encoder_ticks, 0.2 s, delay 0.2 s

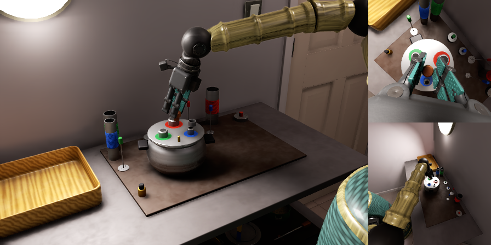R joints 143 26 55 100 122 62 40, 753 -20 221, 33 13 -93, 33 -95 -1, 26. Torso joints 403. Base. Camera -68 653 702, 67 -59 -45, -66 -75 -2
3672,2342,2672,3182,3438,2758,2500,26,403,0,0,2048

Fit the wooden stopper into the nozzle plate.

3682,2406,2637,3213,3411,2759,2490,0,403,0,0,2048
